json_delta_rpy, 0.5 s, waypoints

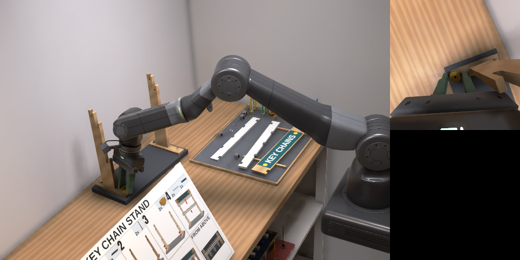R 771 247 47, 10 27 -96, 94 -35 -1, 33. Base. Camera -242 1352 1107, 47 -72 -51, -86 -51 -8

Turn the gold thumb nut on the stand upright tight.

{"arm": {"position": {"x": -1.7, "y": 1.1, "z": 0.5}, "rotation": {"roll": -0.1, "pitch": 0.1, "yaw": -42.7}, "grip": 0.00}, "base": {"forward": 0.0, "left": -0.1, "turn_left": 0.0}}
